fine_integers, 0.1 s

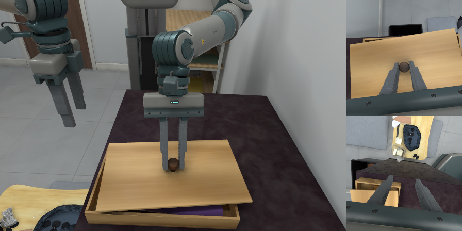R 679 -274 158, 0 0 -100, -97 24 0, 62. L 827 -50 93, 40 -5 -91, -13 -99 0, 27. Base. Camera 1153 -139 497, -77 19 -61, 21 98 4
67912,-27390,15827,19407,-24695,-55,6184,82712,-5033,9327,30439,-1939,6422,2691,0,0,0

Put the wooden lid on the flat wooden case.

67886,-27340,15870,19407,-24693,-53,6184,83197,-7008,9374,30083,-3512,6467,1051,-1,6,-2
